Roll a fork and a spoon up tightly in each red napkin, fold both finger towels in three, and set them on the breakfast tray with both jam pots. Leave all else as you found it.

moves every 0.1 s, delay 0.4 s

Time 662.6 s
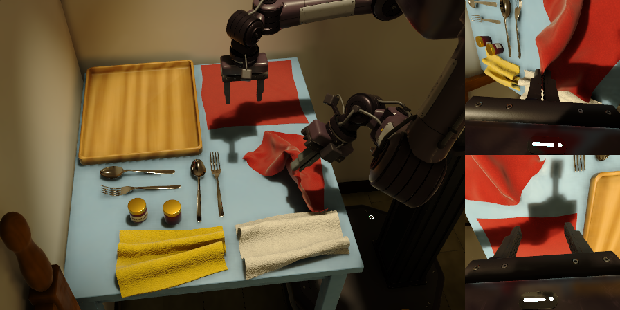C549 R508730497500600500401500488070e592669521 L537734443439579493578562509003e567652374

R492499484499483498494
R493499484499482498500
R494499484499482498497
R496499483499483498500
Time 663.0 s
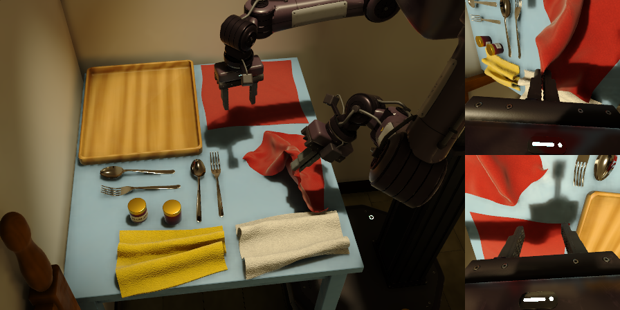C549 R504730492502600500405502468060e587669520 L537734443439579493578561509003e567652374

R497499485500485498500
R499499492500490499500
Re491498498
R502500500
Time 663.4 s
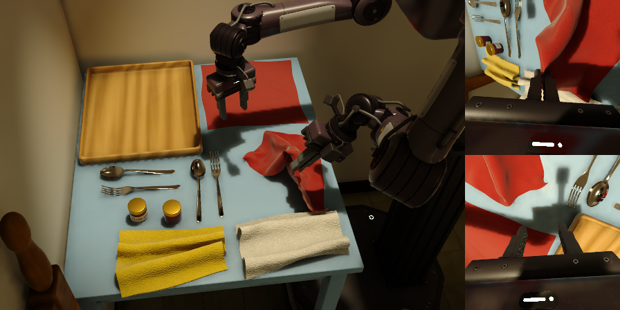C549 R501730485505600500417505444051e579669516 L537734443439579493578561509003e567652374

Re490498498
R501500496500496499500
R501499489499489498500
R502499484499484497500
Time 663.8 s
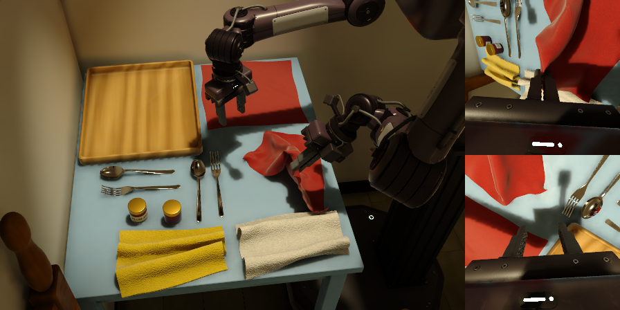C549 R500730482507600501425506434051e575668514 L537734443439579493578562509003e567652374

R503500483499483497500
R504501483498483497500
R505502484498483496500
R504503483498483496500
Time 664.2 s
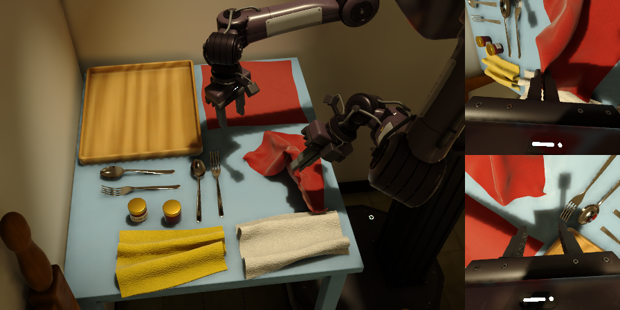C549 R501730478509600501433506426051e571667512 L537734443439579493578561509003e567652374

R504503482497483496500
R504504482497483495500
R504505482497484495500
R504505482497484495500
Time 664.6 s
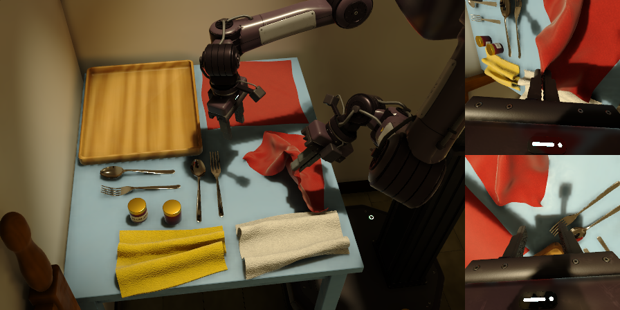C549 R502731471514599502454508411051e566665508 L537734443439579493578562509003e567652374

R505505482497484495500
R505505481496484495500
R505506482496484495500
R504505485497486495500
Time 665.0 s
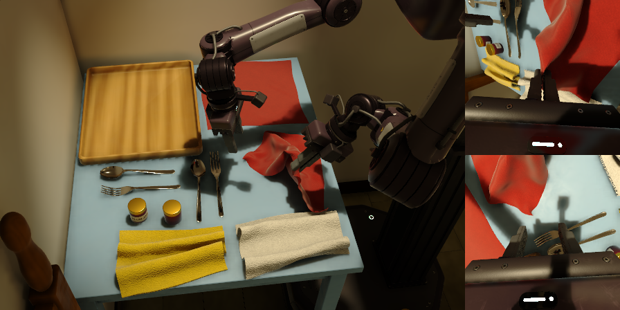C549 R503733463520598502476507403051e559662505 L537734443439579493578562509003e567652374

R503503488497490496500
R502501493498494498500e487488495
hold
R501499501
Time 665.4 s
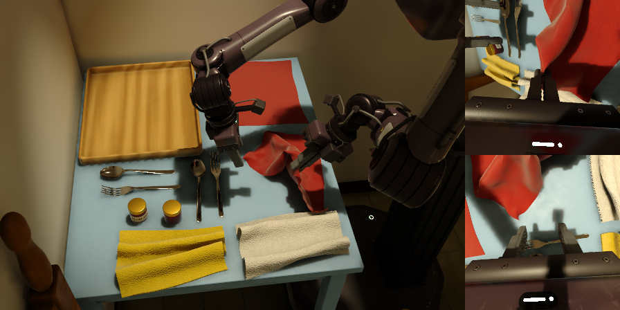C549 R505737454528596503504502400051e550656501 L537734443439579493578562509003e567652375

hold
hold
hold
hold
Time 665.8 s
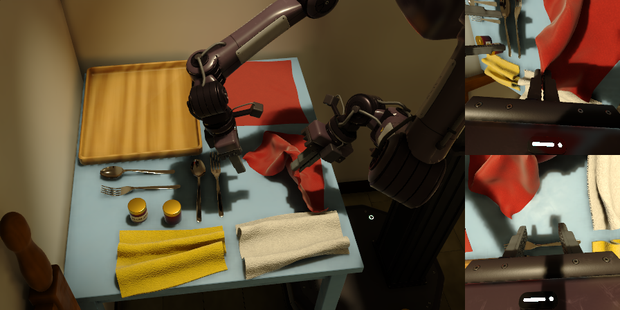C549 R505737451531595504512500401051e545652499 L537734443439579493578561509003e567651375

R501499502
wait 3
R501498502501503501500 L503499501
R501497504502507502503 L504499501500500499500
R501497506502511503500 L506498501500500498500
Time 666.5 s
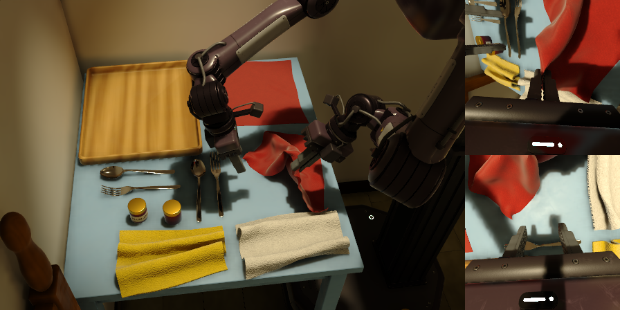C549 R505737452531595504512500401051e545652499 L537734443439579493578561509003e567651375

R501497506503513504505 L508498501
R501497506503514505500 L508498502500500498500
R501497507503515505500 L508498502500500498500
R501498507503516504500 L508498501500500498500
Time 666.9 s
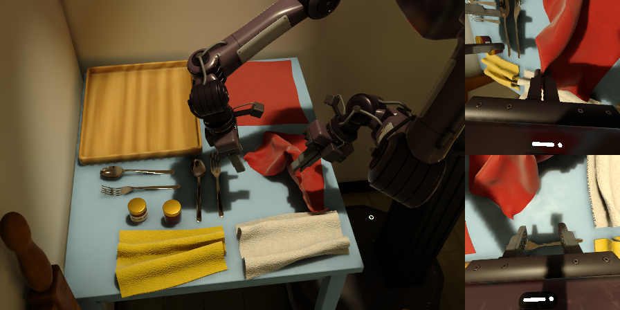C549 R505737452530595504506502400051e546653499 L537734443439579493579561509003e567652374

R501498506504516503503 L508497502500500498500
R502498506503515503500 L508498502500500498500
R502497505503515504500 L508498502501500498500
R502498506503515504500 L508498501501500498500
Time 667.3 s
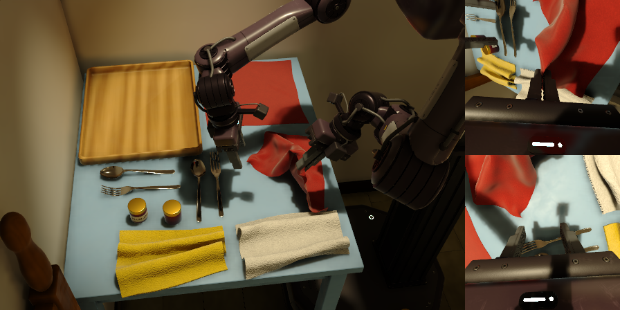C549 R505736455524597502485506401056e553658502 L540733443442581493581558509003e568651374

R502498506502515504500 L508498501500500498500
R502499506502515503500 L508498502500500498500
R502499505502516503500 L509498502500500497500
R502500505502516503500 L508498501
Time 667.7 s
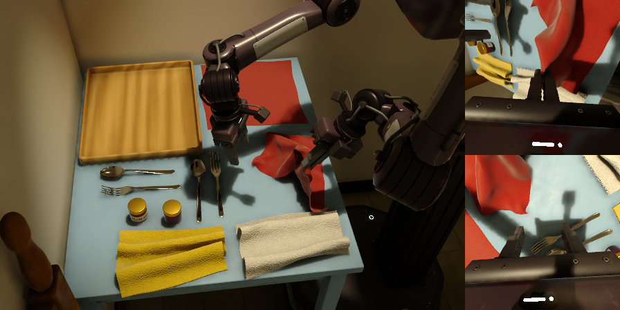C549 R505735457519598502461509408059e559662504 L543733444445583494583556510003e569652373

R502500505502515503500 L508498502500500498500
R502499505502515503500 L508498502500500498500
R503499505502516503500 L509498501500500498500
R503499504501516503500 L508498501500500498500
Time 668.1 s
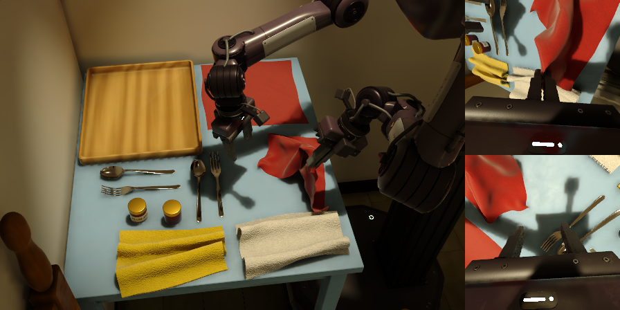C549 R506735459514599501440510420059e564664507 L546732444448585494585552510003e570652372

R503500504501515503500 L508498502500500497500
R503500505501515503500 L508498502
R504500505501516503500 L508498501501500498500
R504499504500516503500 L508498502501500498500
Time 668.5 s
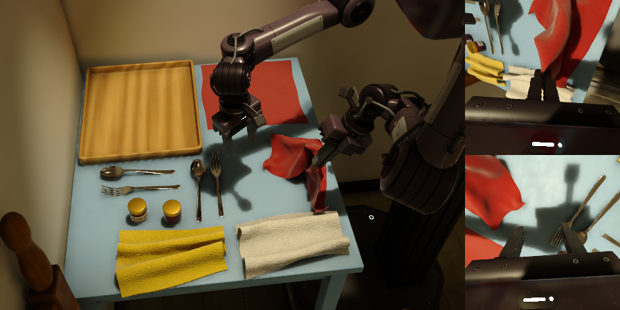C549 R506735461510599501423509437059e568666510 L549732444451587494586550510003e570652371

R504499504500516503500 L509498501500500498500
R503499504500515503500 L508498501500500498500
R503500504500514503500 L507498502500500498500
R503500503500512503500 L506498502500500498500
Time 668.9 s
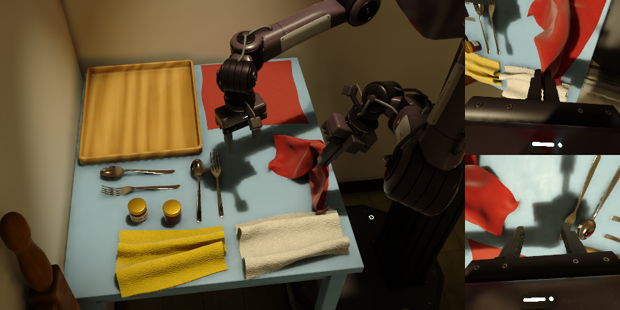C549 R507735463506600501409506458059e572667513 L552731445454589495588546510003e572652370

R503500502500509502500 L505498501
R502499502500505501500 L504499500
hold
hold
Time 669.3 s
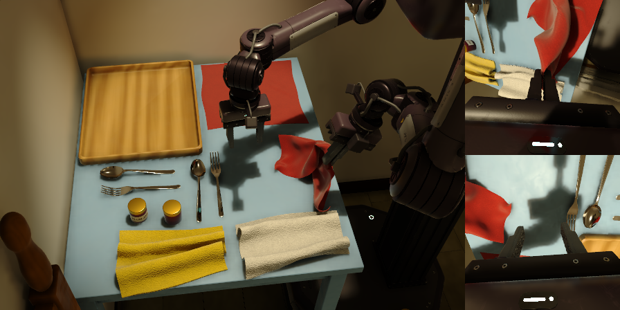C549 R508735464501600500402501480059e576668517 L555731445457590495589544510003e574652370

hold
hold
R501497509 L496501501500500499500
R502493518500500500495 L489504500
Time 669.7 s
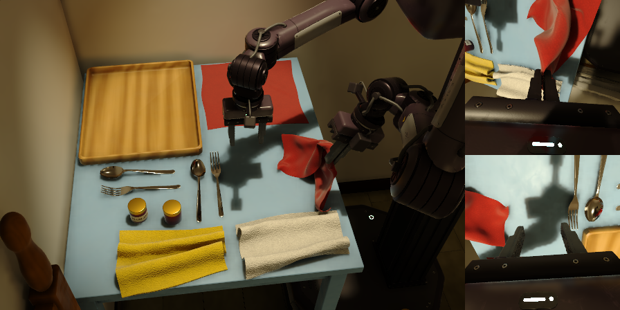C549 R509735465500600500401500489059e578669519 L557730445458590495590543510003e574652370

R505491527 L484507498
R507491531500500500493 L480508498501500499500
R510492530 L478510498501500498500
R512494526 L477512497500500498500
R514497519 L477513497500500498500
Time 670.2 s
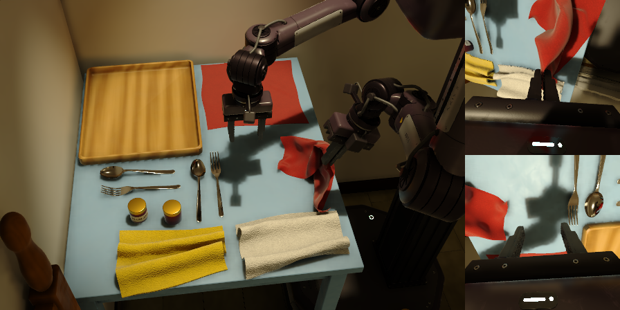C549 R509734469500600500401500489059e580669520 L554731445459591495590542510003e578653368

R517499512 L478513498501500497500
R521501508 L479514498501500497500
R525504507 L479514499501500497500
R529506507 L480515499501500497500
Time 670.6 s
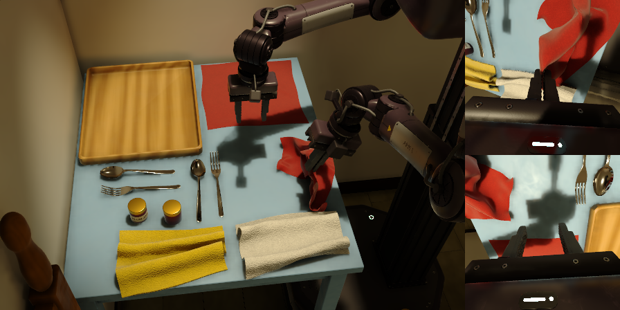C549 R513730481500600500401500489052e589669522 L544736444461592495591539511003e590656367

R531508507 L481516500500500496500
R533510506 L481517500500500496500
R533511506 L483517500501500495500
R529510505 L486514500501500496500
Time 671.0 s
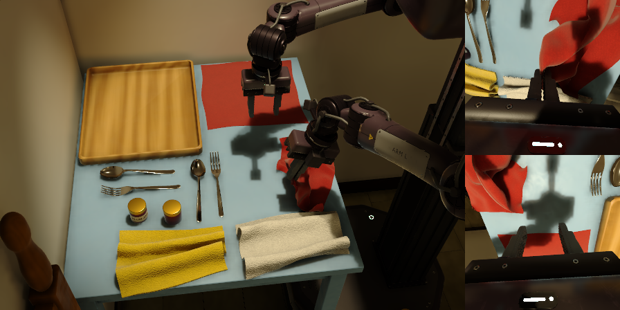C549 R522731485500600500401500489052e598668526 L534743443465594496593535511003e596660372

R523508503 L491509501501500497500
R513504501 L495504500
L499501500
hold
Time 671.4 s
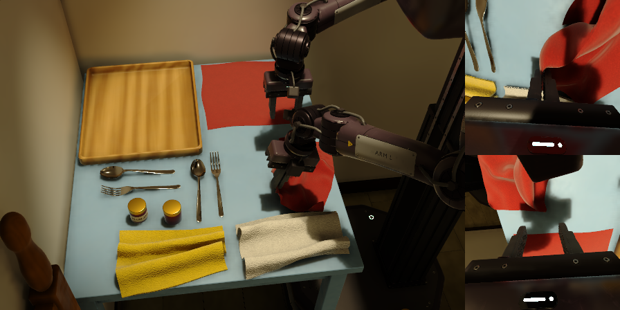C549 R534735488500600500401500489052e605665538 L527749443471596496595530511003e596664381

hold
hold
hold
R501501500
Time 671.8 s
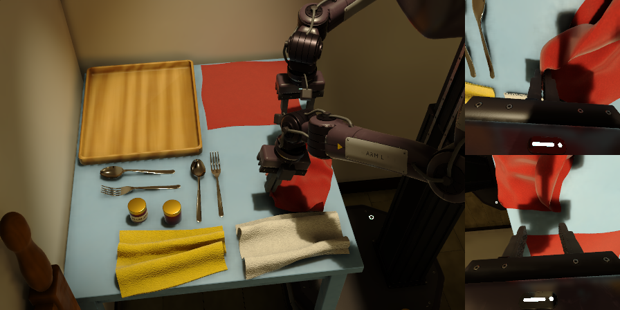C549 R541737489500600500401500489052e607663544 L523753443475597497596526511003e595665385

hold
hold
hold
L501500500500500500540
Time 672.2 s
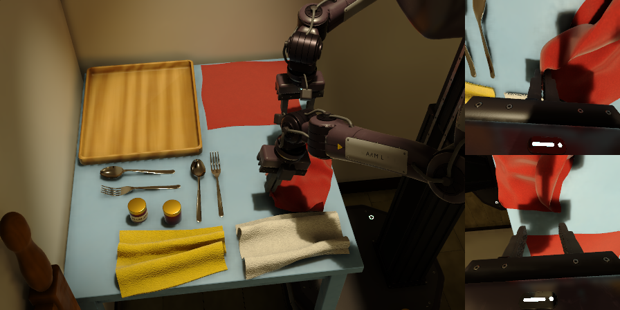C549 R541738489500600500401500489052e607663543 L523753443474597497596526512003e595665385

L501500500500500500540
L501499500500500500540
L501499500500500500540
L501499500500500500540
L501500500500500500528
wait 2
